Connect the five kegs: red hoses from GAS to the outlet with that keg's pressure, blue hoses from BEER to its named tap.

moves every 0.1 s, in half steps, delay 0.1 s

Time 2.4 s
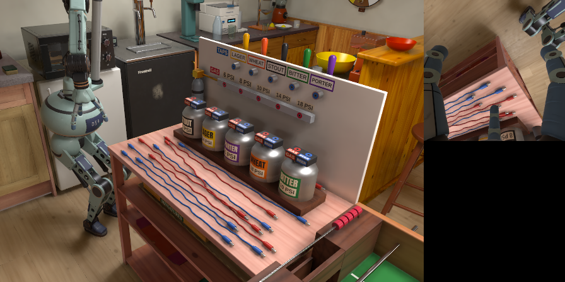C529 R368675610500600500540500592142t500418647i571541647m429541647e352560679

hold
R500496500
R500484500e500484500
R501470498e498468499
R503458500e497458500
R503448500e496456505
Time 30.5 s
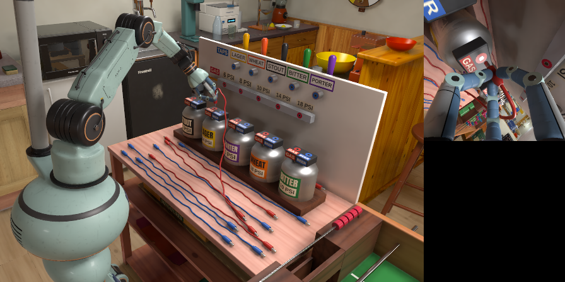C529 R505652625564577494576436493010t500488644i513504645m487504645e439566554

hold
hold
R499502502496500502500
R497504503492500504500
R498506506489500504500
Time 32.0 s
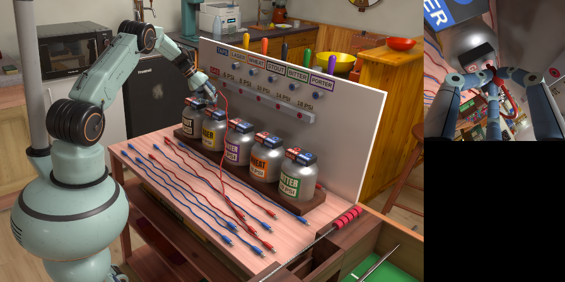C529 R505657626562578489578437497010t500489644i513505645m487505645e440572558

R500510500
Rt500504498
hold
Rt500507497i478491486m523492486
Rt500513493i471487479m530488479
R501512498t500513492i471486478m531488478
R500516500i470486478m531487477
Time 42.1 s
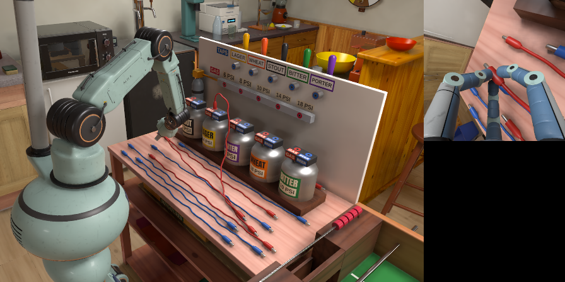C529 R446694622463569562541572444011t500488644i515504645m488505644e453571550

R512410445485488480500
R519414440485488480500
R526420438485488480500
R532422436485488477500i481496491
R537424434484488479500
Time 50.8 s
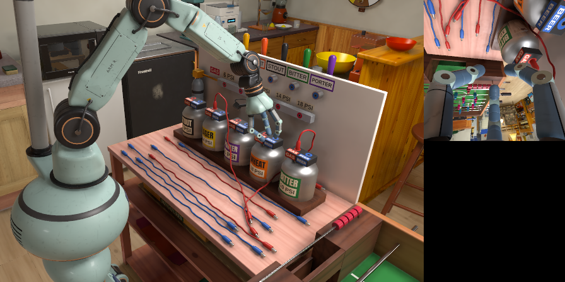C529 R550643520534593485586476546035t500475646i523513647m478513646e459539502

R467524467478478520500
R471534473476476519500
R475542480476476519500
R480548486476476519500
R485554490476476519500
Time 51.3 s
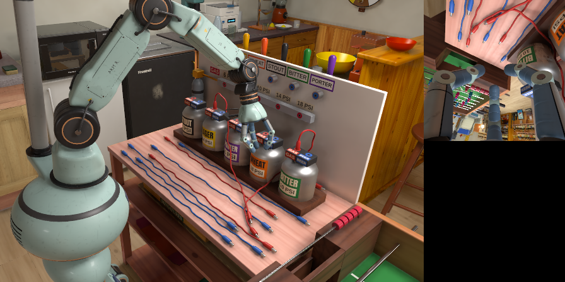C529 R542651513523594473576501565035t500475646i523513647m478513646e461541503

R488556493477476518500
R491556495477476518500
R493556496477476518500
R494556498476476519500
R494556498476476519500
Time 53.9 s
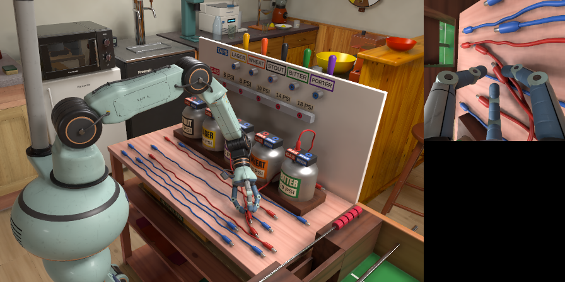C529 R538708502513564424495577564026t500479646i518510647m482511646e487593527

R500524500t500506498i492495496m508495496
R499522502t500498502i503502502m497502502
R500514500t500499501i504504502m497504502
Ri506508504m496507504
R500508497i507509504m495508504
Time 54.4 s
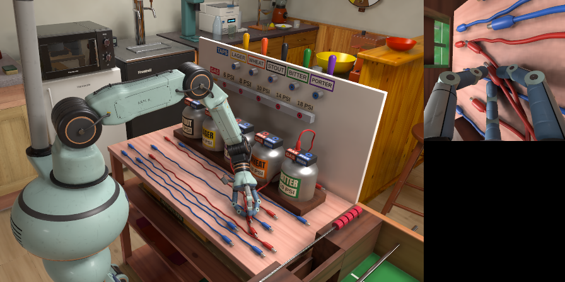C529 R538712503514564424495577564018t500480646i515504644m485504644e488598527

Ri506510504m494510504
Ri506510504m493511505
Ri506511504m493514505
Ri506512504m493515505
Ri506513504m492516505
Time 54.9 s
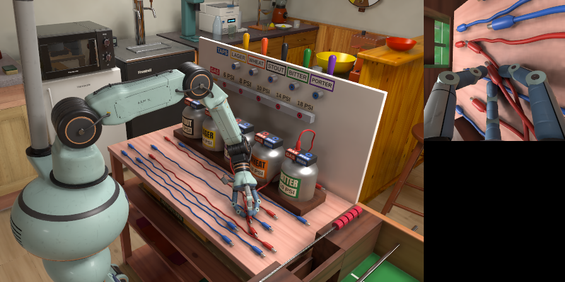C529 R538712503514564424495577564020t500480646i517506645m485504644e488598527

Ri506513504m492517505
Rt500504500i499506503m499509504
Ri497502502m501504503
Rt500504500i496501501m502503502
Rt500501500i498502500m500505501
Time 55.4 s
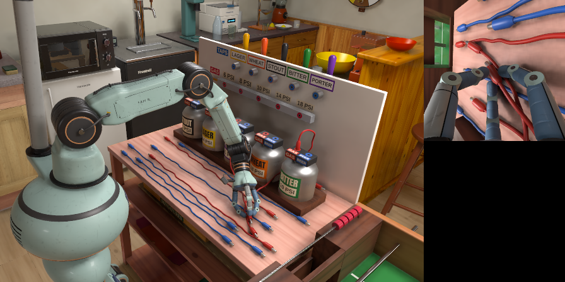C529 R538712503514564424495577564016t500483646i515505647m485503645e488598527

Rt500504498i493500497m506502499
Rt500510495i486496493m513499495
Rt500515493i480493489m519495491
hold
R500506497
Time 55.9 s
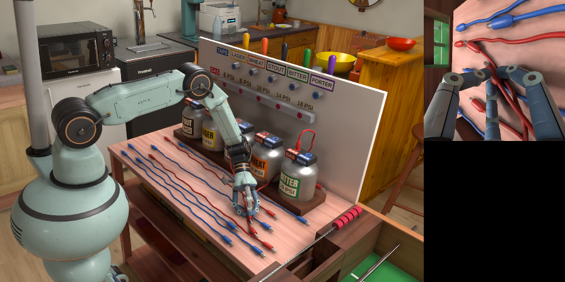C529 R538712503514564424495577564011t500487645i514504645m487501644e488598527

R500508497t500512494
hold
hold
hold
R500502497
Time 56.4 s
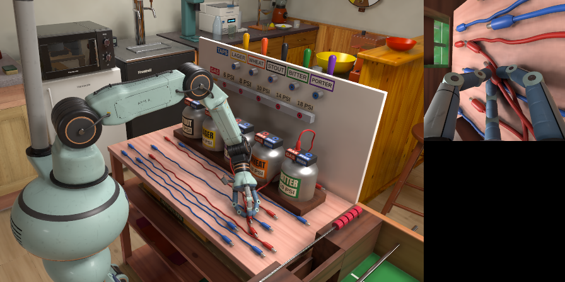C529 R538712503514564424495577564011t500487645i514504645m487501644e488598527

R500496497
R500488497
R500480497
R500478500t500508496i484493492m515496493
R500484500t500507496m516496492
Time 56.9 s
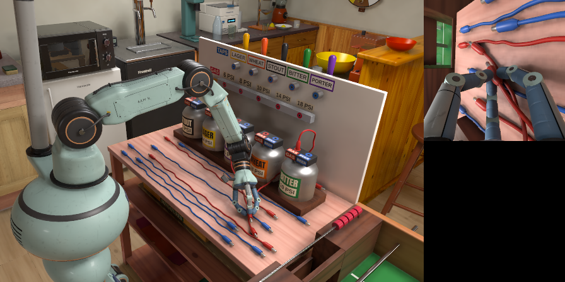C529 R538709502514564424495577564009t500490644i513505645m487502645e488596526

R500490500t500507496i483493491
hold
Rt500508496i482492490m517495491
hold
R500498500i482492489m518495490
R499488502t500509495
R499474502500498500500
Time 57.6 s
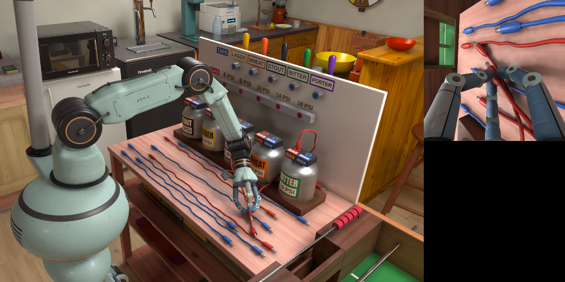C529 R538707502514564424495577564009t500490644i513505646m487502645e487593526

R497456503497490500500
R498442506492484501500
R495432512487476503500
R493426515486470504500
R490422518485468503500
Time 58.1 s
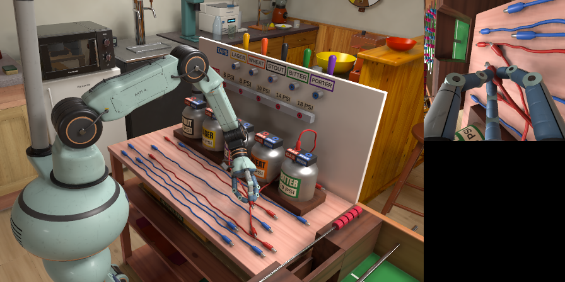C529 R538694504522560423487580559009t500490644i513505646m487503645e483583527

R491424521485466503500
R490424525485466503500
R488426527485468503500
R488428529485468503500
R488428529485466503500
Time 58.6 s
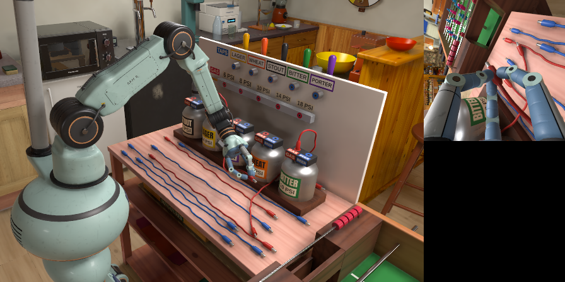C529 R535671511547550427467586538009t500490644i513505646m487503645e470562529

R487428531485466503500
R487428534486468501500
R488430537486468501500
R489432538485468503500
R491434542483468502500
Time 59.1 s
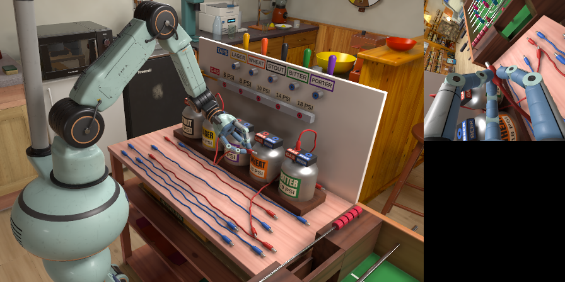C529 R533653519566543438457589516009t500490644i513505646m487503645e459551527

R493436543485468503500
R496440549485466503500
R498442553485466503500
R501450558485468503500
R506456562486466501500
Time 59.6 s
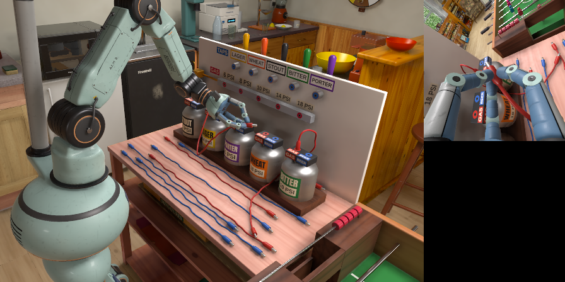C529 R532635533582537456454588489009t500490644i513505646m487503645e448540522

R511466569486466501500
R515472570485466503500
R521480572485466503500
R526486571487466503500
R531492570486466504500
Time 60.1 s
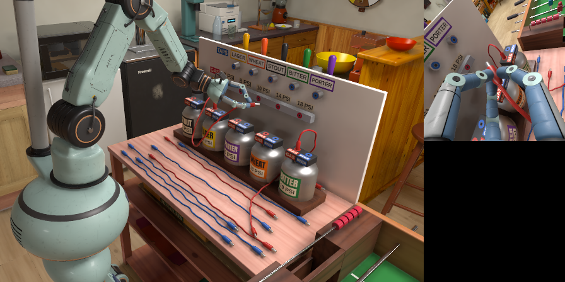C529 R535626552592534479460584462009t500490644i513505646m487503645e443538521

R537496568485466503500
R543502564486466501500
R547510560487466503500
R549520557486466504500
R550530552485466503500
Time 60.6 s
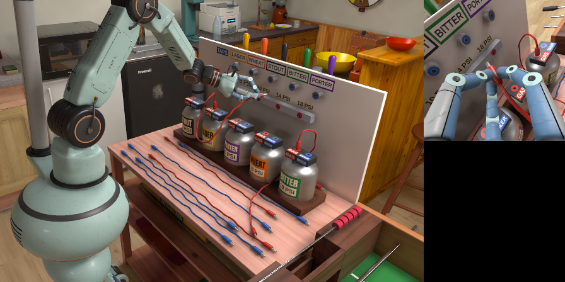C529 R546626571593536503473576441009t500490644i513505646m487502645e448541523

R545544546485466503500
R539556538487466503500
R531560528490472502500
R523556519492478504500
R515546513496486502500
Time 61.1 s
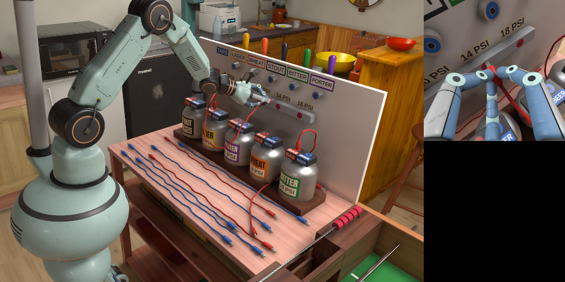C529 R557638583588540525491567426009t500490644i513505646m487502645e458549526

R509534508
R506520502500498500500
hold
hold
hold
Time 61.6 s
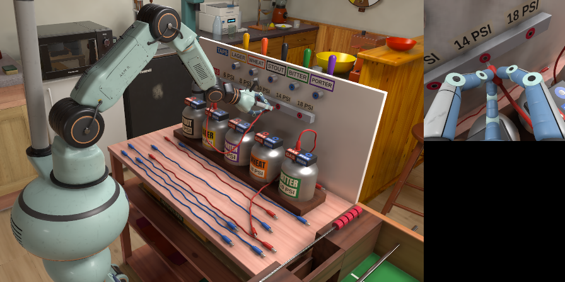C529 R559646585586541530496565424009t500490644i513505646m487502645e462554528

hold
hold
R503500503
R505500504i482491489
R507500504
